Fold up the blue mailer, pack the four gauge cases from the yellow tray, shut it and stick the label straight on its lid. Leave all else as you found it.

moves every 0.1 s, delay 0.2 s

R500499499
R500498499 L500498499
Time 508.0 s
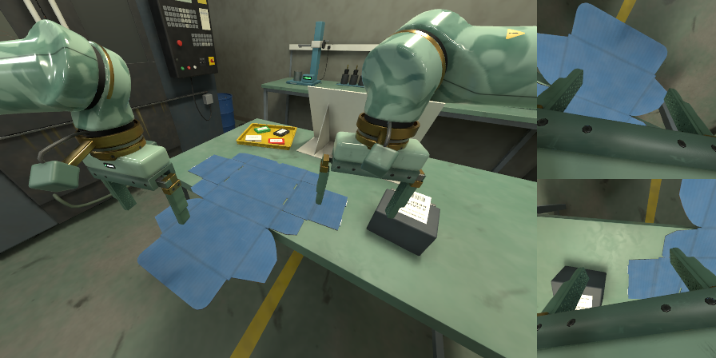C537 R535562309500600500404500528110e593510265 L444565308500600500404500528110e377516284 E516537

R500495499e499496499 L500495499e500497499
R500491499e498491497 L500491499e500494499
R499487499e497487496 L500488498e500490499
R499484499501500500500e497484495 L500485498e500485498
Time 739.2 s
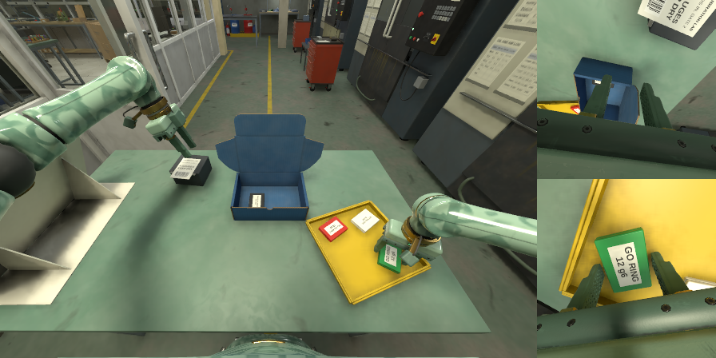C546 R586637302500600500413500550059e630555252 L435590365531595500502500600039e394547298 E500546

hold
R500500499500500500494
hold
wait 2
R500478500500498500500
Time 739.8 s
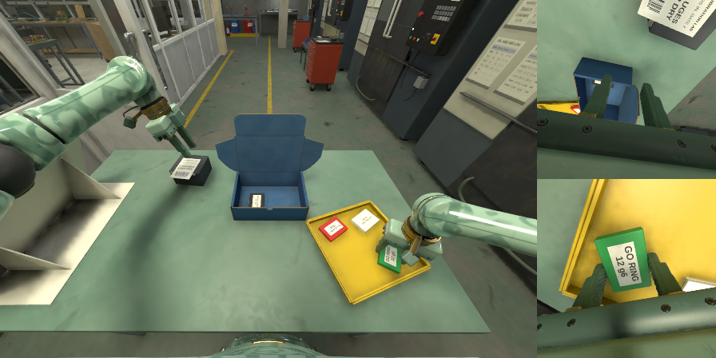C546 R586637302500600500413500550056e630555252 L435590365531595500502500600039e395547298 E500546

R497457500500495500500
R487451500500494500500
R476458501500495500500
R463471502500495500500
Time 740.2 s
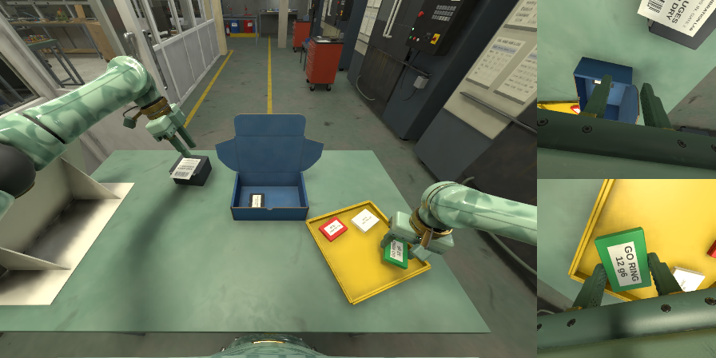C546 R583623302500600500411500545056e631551250 L435590365531595500502500600039e394547298 E500546

R453484501500494500500
R449491501500494500500e481505543
R448493501500495500500
R448493501500495501500
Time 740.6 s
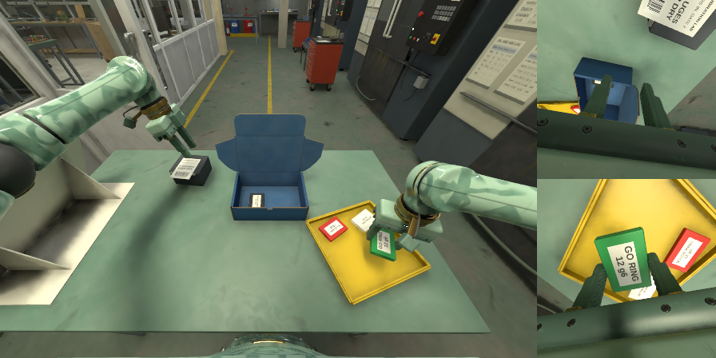C546 R565614302500600500407500537056e626552265 L435590365531595500502500600039e394547298 E500546

R449494504500494501500
R452495513500494501500
R456496522500495501500
R462498532500495501500
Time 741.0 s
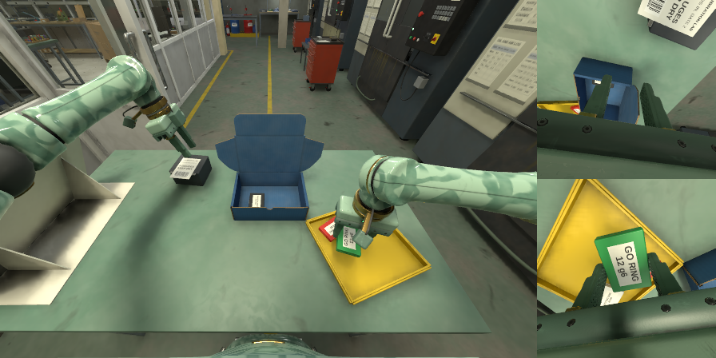C546 R543612305500600500404500529056e612554284 L435590365531595500502500600039e394547298 E500546

R468499539501494500500
R472499542501494500500
R473499544501494501500
R474499545501495501500e464507516
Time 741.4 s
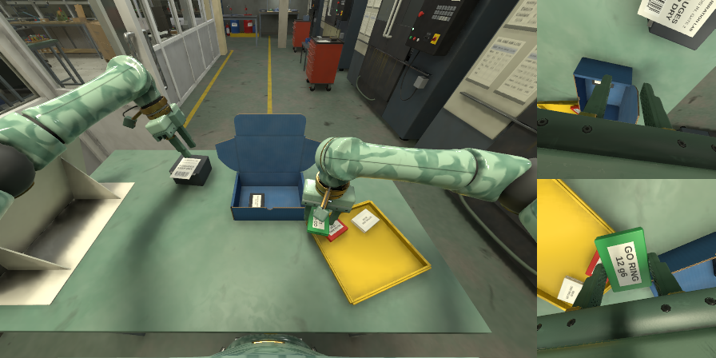C546 R528611321501600499402501521056e595554297 L435590365531595500502500600039e394547298 E500546

R475500544501495500500
R475503544501494500500
R475508542501494501500
R481522534501495501500
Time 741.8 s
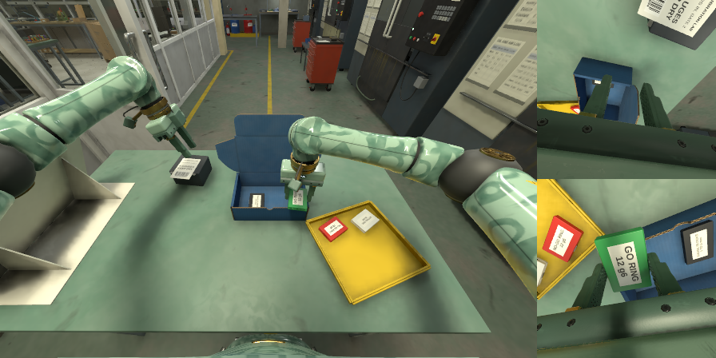C546 R518612338501600499401501514056e583556303 L435590365531595500502500600039e395547298 E500546

R488537523501495500500
R495546511502494500500
R500547503502495500500
R503534500501497500500
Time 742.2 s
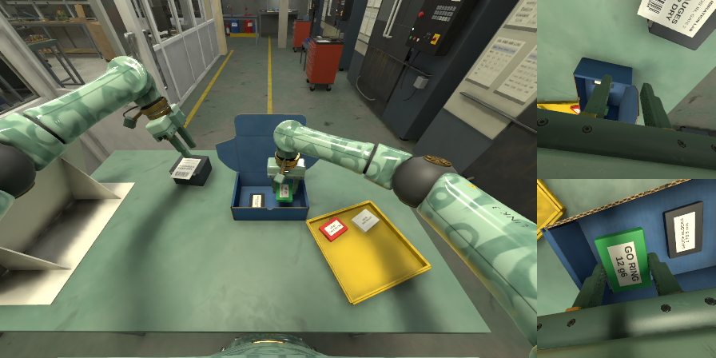C546 R510623351500600499400500506056e566562305 L435590365531595500502500600039e395547298 E500546

R503517500
R502509500
R501508500500500500512
hold
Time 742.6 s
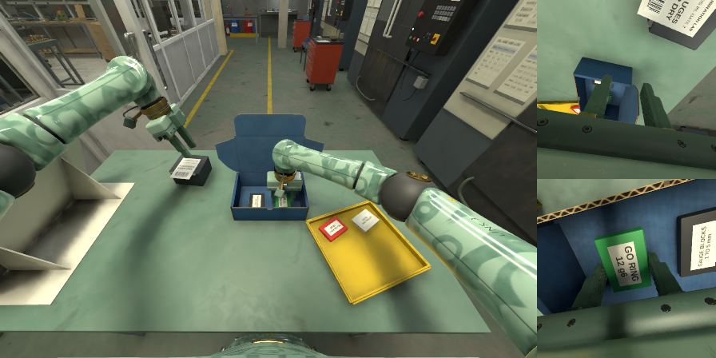C546 R510636352500600500400500502056e562571303 L435590365531595500502500600039e395547298 E500546

R501501499
hold
hold
R500500500
